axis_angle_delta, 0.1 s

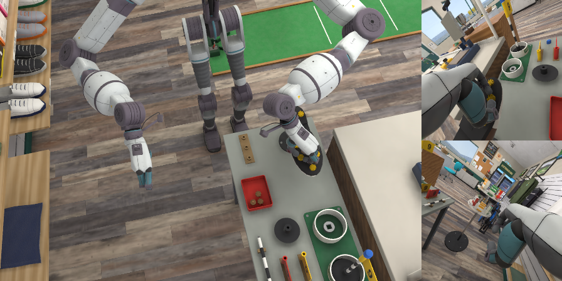R 664 -414 991, 36 -7 -93, 93 -7 37, 13, tips 24 35 134, 26 82 136, 9 54 93. L 700 141 934, 3 2 -100, -75 -66 -4, 7, tips 24 -37 133, 27 -75 135, 9 -54 90. Base. Camera 1260 -234 2255, -48 5 -88, 25 97 -8

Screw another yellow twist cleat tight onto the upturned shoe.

right position: 0.0 0.0 0.0; gripper: 1.3; thumb: 0.0 0.0 0.0; index: 0.0 -0.1 0.0; middle: 0.0 0.0 0.0
left position: 0.0 -0.1 0.0; rotation: 0.00 0.00 -1.00 8.0; gripper: 0.0; thumb: 0.4 -2.9 -1.5; index: 0.6 2.7 -1.7; middle: 0.0 0.0 -0.4
base: 0.0 0.0 0.0
